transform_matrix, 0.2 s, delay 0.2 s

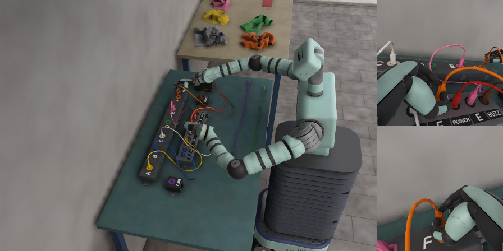R 773 -221 944, 43 76 -48, 87 -49 1, 3, tips 14 27 90, 15 48 92, 5 38 52. L 629 2 933, 8 -84 -54, -100 -10 0, 3, tips 15 -27 90, 15 -48 92, 5 -38 52. Base. Camera 231 1373 2275, 21 -69 -69, -97 -24 -5
right matrix: 0.230 0.871 0.435 0.773 0.418 -0.492 0.764 -0.221 0.879 0.006 -0.477 0.944; gripper: 0.003; thumb: 0.014 0.027 0.090; index: 0.015 0.048 0.092; middle: 0.005 0.038 0.052
left matrix: 0.050 -0.995 0.081 0.629 -0.536 -0.095 -0.839 0.002 0.843 -0.001 -0.538 0.933; gripper: 0.003; thumb: 0.015 -0.027 0.090; index: 0.015 -0.048 0.092; middle: 0.005 -0.038 0.052
base: 0.000 0.000 0.000

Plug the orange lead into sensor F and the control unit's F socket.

right matrix: 0.230 0.871 0.434 0.773 0.418 -0.491 0.764 -0.220 0.879 0.006 -0.478 0.941; gripper: 0.000; thumb: 0.016 0.034 0.088; index: 0.017 0.040 0.087
left matrix: 0.051 -0.995 0.082 0.629 -0.537 -0.097 -0.838 0.002 0.842 -0.002 -0.539 0.929; gripper: 0.000; thumb: 0.016 -0.034 0.088; index: 0.016 -0.041 0.087; middle: 0.006 -0.038 0.052
